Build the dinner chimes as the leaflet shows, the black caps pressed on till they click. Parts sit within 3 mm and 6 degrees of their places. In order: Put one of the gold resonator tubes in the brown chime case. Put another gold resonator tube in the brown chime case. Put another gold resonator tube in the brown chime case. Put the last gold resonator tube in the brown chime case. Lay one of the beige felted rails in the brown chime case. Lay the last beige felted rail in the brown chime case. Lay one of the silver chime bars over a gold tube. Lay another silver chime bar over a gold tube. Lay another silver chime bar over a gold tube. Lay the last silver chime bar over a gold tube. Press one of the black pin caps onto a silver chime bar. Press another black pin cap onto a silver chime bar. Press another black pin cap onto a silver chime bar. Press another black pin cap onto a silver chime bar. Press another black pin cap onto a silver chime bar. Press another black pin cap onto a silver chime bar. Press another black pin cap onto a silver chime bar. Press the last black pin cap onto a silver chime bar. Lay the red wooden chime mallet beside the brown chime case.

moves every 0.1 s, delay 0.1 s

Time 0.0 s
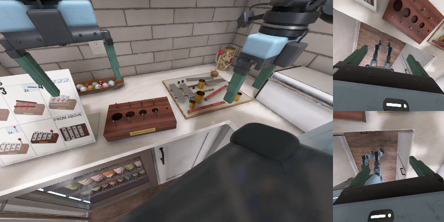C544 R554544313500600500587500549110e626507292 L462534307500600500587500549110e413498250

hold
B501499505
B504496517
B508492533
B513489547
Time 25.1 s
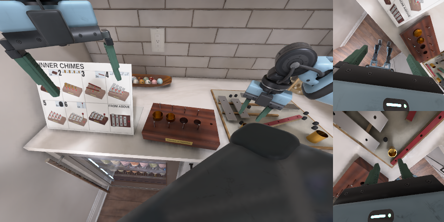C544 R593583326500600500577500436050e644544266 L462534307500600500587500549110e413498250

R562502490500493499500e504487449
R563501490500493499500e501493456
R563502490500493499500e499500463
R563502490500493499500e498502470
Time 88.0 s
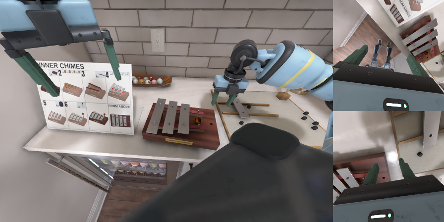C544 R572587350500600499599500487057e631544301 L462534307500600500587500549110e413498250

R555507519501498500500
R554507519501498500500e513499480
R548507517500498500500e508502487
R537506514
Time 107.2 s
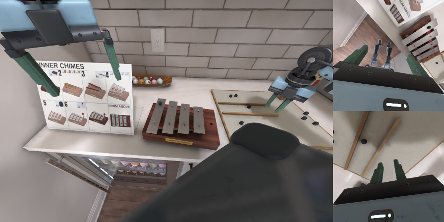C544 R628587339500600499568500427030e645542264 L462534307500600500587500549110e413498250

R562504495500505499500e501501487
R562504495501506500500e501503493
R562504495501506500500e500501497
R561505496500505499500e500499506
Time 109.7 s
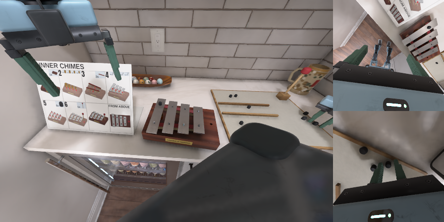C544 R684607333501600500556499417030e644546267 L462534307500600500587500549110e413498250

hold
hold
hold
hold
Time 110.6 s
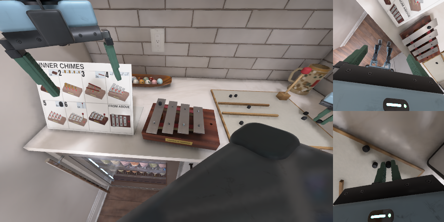C544 R683598333501600500556499417015e644543266 L462534307500600500587500549110e413498250

R483451488e502489483
R475456482
R474470482e501488475
R481488487499500500500e500489482
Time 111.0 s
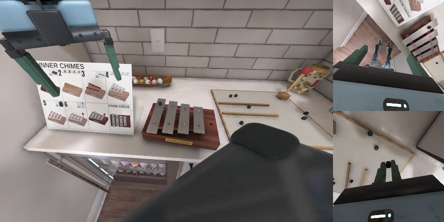C544 R674580327502600500556499417015e645538256 L462534307500600500587500549110e413498250

R489500493e500494491
Re500498497
hold
hold
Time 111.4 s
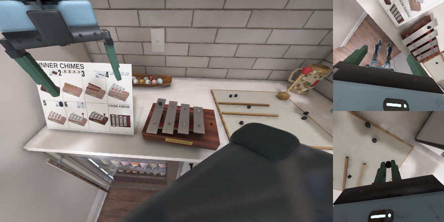C544 R671580325501600499556499417015e645537253 L462534307500600500587500549110e413498250

hold
B496499504
B484496515
B471492527
B465490532
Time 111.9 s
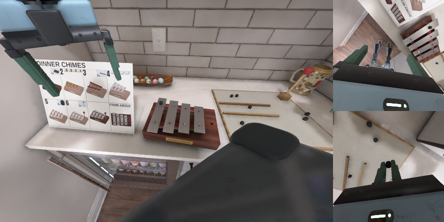C544 R672579325502600499556498417015e647536252 L462534307500600500587500549110e415498246

B469491527
B483495514
hold
hold
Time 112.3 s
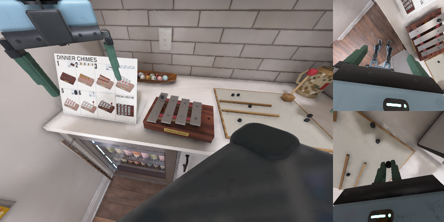C544 R671580325501600500556499417015e643537255 L462533307499600501587500549110e412498251

R497499502
hold
hold
hold
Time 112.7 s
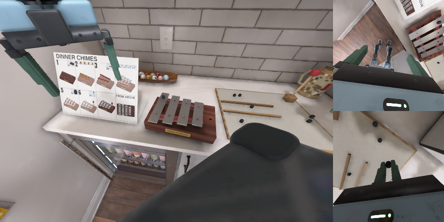C544 R671580325502600499556499417015e645537253 L462534307500600500587500549110e413498250

hold
hold
hold
R486500500
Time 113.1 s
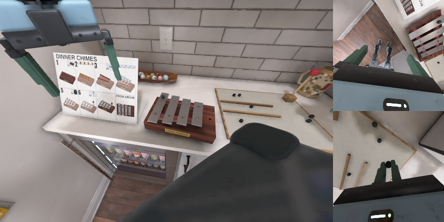C544 R671580325502600499556499417015e645537253 L462534307500600500587500549110e413498250

R469500502500499500500
R453499503
R442499503500498501500e500502496
R437499503e500503501
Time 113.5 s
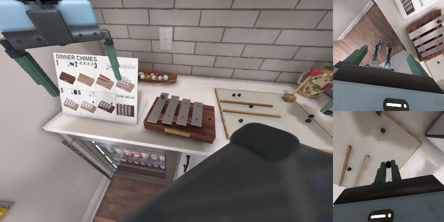C544 R656579326502600500557498418015e645536251 L462534307500600500587500549110e413498250

R435499503500498501500e500501508
R435499503e500501514
R435500503499498501500e500502520
R435500503499498501500e499502527
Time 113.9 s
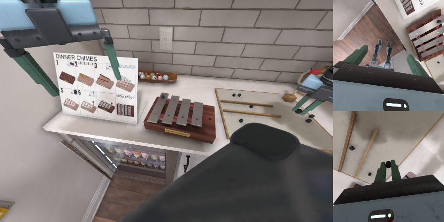C544 R627579328502600500559499419015e645537256 L462534307500600500587500549110e413498250

R435499504500498501500e498503532
R435499504500498501500
R435499504
R435500504500498500500
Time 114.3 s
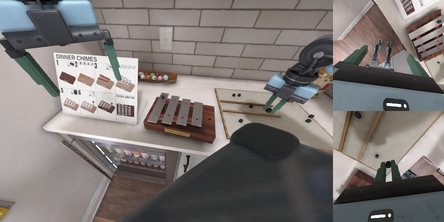C544 R599579331502600500561499421015e643538273 L462534307500600500587500549110e413498250

R435500504
R435499504499498501500
R436499504499498501500
R436500503500498501500
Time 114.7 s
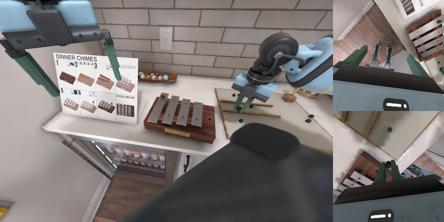C544 R570579333502600499564498423015e632542300 L462534307500600500587500549110e413498250

R435500504e452513557
R436499504500498500500e447509552
R436498504500498500500e443508546
R435499504500498501500e442499538
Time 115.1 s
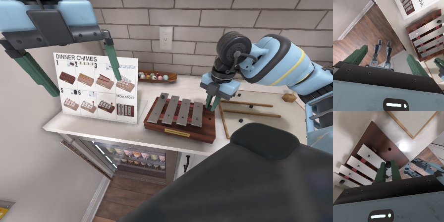C544 R541578335502600499566498425015e609547323 L462534307500600500587500549110e413498250

R435500503500498501500e441490531
R436499504501498501500e442485524
R437499504500498501500e443483518
R446499503e451483511
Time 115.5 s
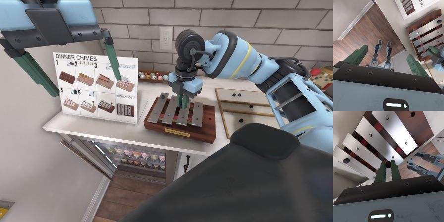C544 R512578337501600499568498426015e583541335 L462533307500600500587500549110e413498250

R458501503501499501500e460493507
R469504503501499501500e471500504
R478511501
R486514501
